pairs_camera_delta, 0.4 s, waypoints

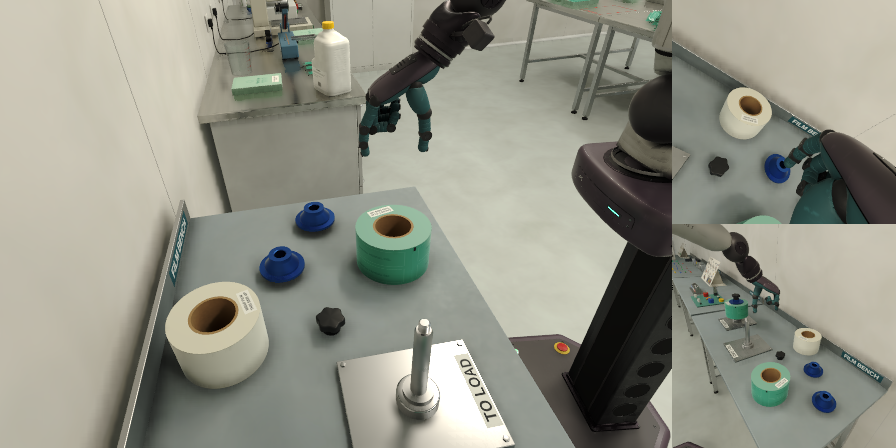R 90 -122 656, 7 83 56, -100 8 1, 51, tips 15 2 124, 16 92 125, 6 44 74, -10 41 66, -21 39 60. Base. Camera 637, -6 -80 -59

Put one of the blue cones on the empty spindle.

position x=-46 y=+11 z=+108 rotation rx=-10.5 ry=+0.9 rz=+0.5 grip=-13 thumb thumb_x=+0 thumb_y=+6 thumb_z=-1 index index_x=+0 index_y=-5 index_z=+0 middle middle_x=+0 middle_y=+0 middle_z=+1 ring ring_x=+0 ring_y=+0 ring_z=+0 little little_x=+0 little_y=+0 little_z=+0 | base forward=+0 left=+0 turn_left=+0.0
